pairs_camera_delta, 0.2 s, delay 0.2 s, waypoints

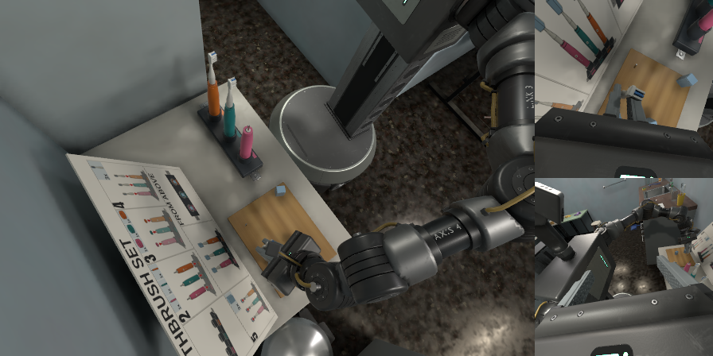R 50 -573 442, 64 75 19, -69 66 -28, 110. L -5 152 655, -54 -9 83, 63 -70 34, 12. Base. Camera 1500, 12 -34 -93

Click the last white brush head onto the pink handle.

R: position x=+0 y=+0 z=+0 | L: position x=+1 y=-2 z=-4 rotation rx=+0.0 ry=+0.0 rz=+0.1 grip=-12 | base forward=-1 left=+0 turn_left=+0.0
